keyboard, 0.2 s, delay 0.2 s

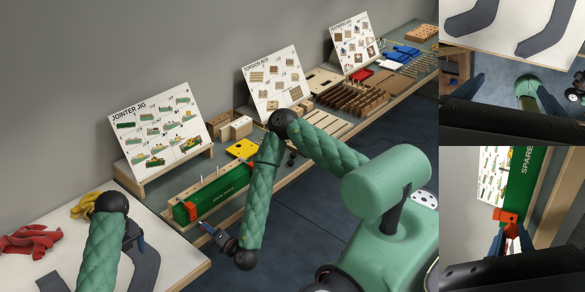R -85 1214 1190, -69 -2 73, 31 90 32, 26. L -302 991 846, 0 100 0, 72 0 70, 110. Base. Camera 1264, -2 58 82, 100 3 0

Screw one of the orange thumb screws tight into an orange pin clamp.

R> a2 w2 x13
